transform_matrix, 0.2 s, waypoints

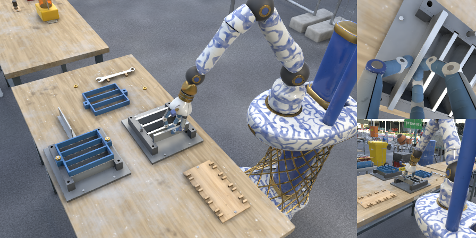R 562 -46 76, 37 8 -92, 22 -98 0, 4, tips 0 -14 145, 5 6 143, -5 6 143. Base. Camera 935 849 1031, -30 -67 -68, -93 36 5
matrix: 0.902 0.221 0.371 0.562 0.204 -0.975 0.085 -0.046 0.380 -0.001 -0.925 0.076; gripper: 0.004; thumb: 0.000 -0.014 0.145; index: 0.005 0.006 0.143; middle: -0.005 0.006 0.143
base: 0.000 0.000 0.000

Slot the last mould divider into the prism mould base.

matrix: 0.913 0.217 0.346 0.560 0.200 -0.976 0.085 -0.046 0.356 -0.008 -0.935 0.071; gripper: 0.022; thumb: 0.000 0.012 0.128; index: -0.020 -0.011 0.120; middle: 0.020 -0.011 0.120
